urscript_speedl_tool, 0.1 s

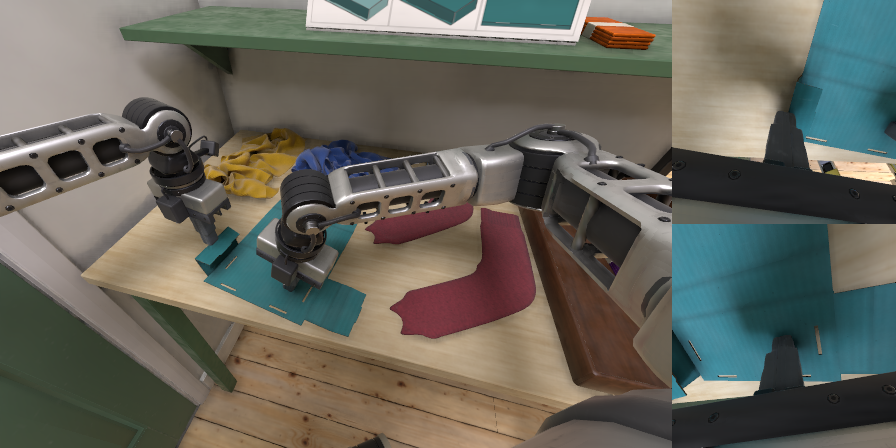R -80 415 276, -22 97 11, 88 25 -41, 0. L -230 370 344, 0 100 0, 91 0 -41, 0. Base. Head -18 45. Camera 430, 0 70 71, 100 0 0

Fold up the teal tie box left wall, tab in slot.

speedl(in_tool([0.000, 0.000, 0.000, 0.00, 0.00, 0.00]), a=5) # right
rq_move(255) # right
speedl(in_tool([0.000, 0.057, 0.016, 0.00, 0.00, 0.00]), a=5) # left
rq_move(255) # left
set_base([0.000, 0.000, 0.00])
set_head([0.00, 0.00])
